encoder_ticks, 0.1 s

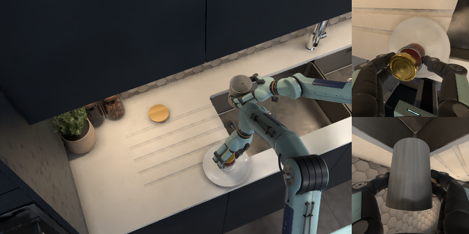R joints 6 52 25 79 -33 16 -112, 853 -6 1024, 60 50 -62, -64 76 0, 85, tips 0 -55 176, 15 54 178, -15 51 178. L joints -47 48 -45 93 -25 70 95, 591 172 990, -5 31 -95, 17 -93 -31, 61, tips 0 42 176, 15 -43 178, -15 -41 178. Torso joints 518. Camera 20 539 2460, 49 -14 -86, -37 -93 -6
2111,2643,2332,2942,1674,2227,772,85,0,-55,176,15,54,178,-15,51,178,1510,2596,1532,3109,1765,2844,3125,61,0,42,176,15,-43,178,-15,-41,178,518

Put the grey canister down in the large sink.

2111,2641,2332,2944,1674,2227,773,70,0,-23,171,15,26,174,-15,25,174,1511,2598,1533,3114,1768,2836,3129,46,0,12,167,15,-17,172,-15,-16,172,518
